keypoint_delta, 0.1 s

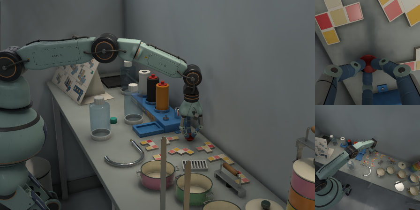R 141 745 1464, 1 100 0, -93 1 37, 12, tips 0 -13 147, 13 8 147, -13 7 147. Base. Camera 777, 0 39 92, 100 -1 0

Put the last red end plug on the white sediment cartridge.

R500500500488499505511499495t500506496i491494495m509495495
